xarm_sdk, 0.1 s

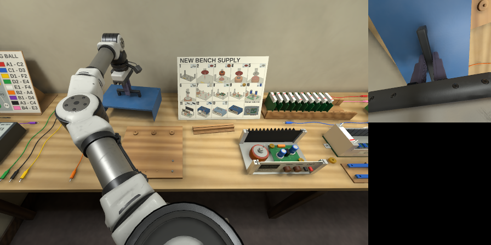R 873 265 137, 0 0 -100, -99 12 0, 14. Base. Head 0 48. Camera 250 0 609, 67 0 -74, 0 -100 0
arm.set_servo_cartesian([873.3, 265.3, 137.3, 180.0, 0.1, -97.1])
arm.set_gripper_position(105)
base.move(0.0, 0.0, 0.0)
head.move(-0.1, 48.1)

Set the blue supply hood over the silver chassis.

arm.set_servo_cartesian([841.4, 246.4, 179.0, 179.9, 0.0, -96.4])
arm.set_gripper_position(0)
base.move(0.0, 0.1, 0.0)
